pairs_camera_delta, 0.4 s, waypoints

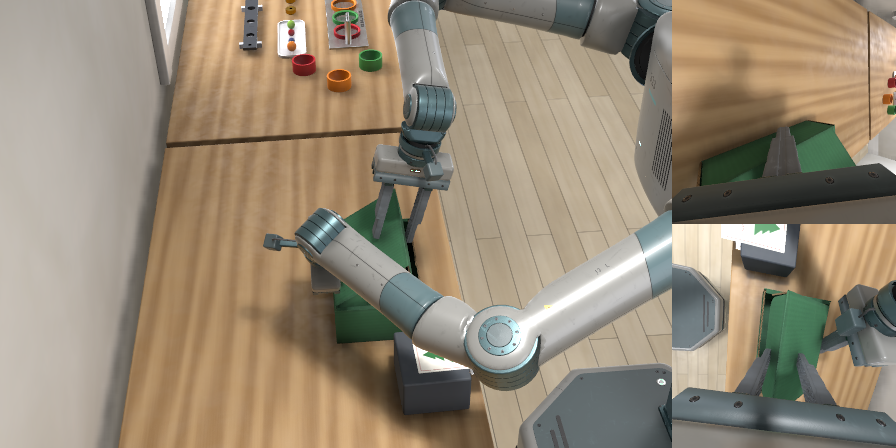R 102 14 1693, -19 77 61, -98 -12 -15, 48. L -19 91 1751, 1 28 96, -6 -96 28, 0. Base. Camera 1227, -5 -78 -63

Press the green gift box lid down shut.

R: position x=+13 y=+20 z=+18 rotation rx=-0.4 ry=-8.2 rz=+10.1 grip=+5 | L: position x=+0 y=+1 z=+1 rotation rx=+0.0 ry=-0.1 rz=-0.1 | base forward=+0 left=+1 turn_left=+0.0
